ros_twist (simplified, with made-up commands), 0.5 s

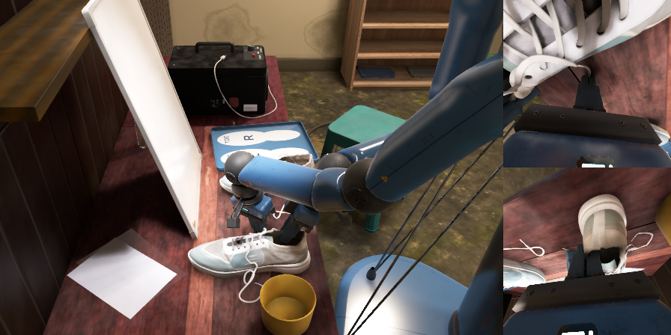R 395 15 57, 42 6 -91, -12 99 1, 8. L 465 -25 16, -19 -15 -97, 91 -39 -12, 1. Base. Camera 293 772 825, 19 -78 -60, -97 -25 1

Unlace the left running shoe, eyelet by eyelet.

right_twist: {linear: {x: 0.000, y: 0.000, z: 0.000}, angular: {x: 0.00, y: 0.00, z: 0.00}}
right_gripper: {position: 0.000}
left_twist: {linear: {x: 0.013, y: 0.004, z: 0.059}, angular: {x: 0.00, y: 0.00, z: 0.00}}
left_gripper: {position: 0.000}
cmd_vel: {linear: {x: 0.000, y: 0.000}, angular: {z: 0.000}}
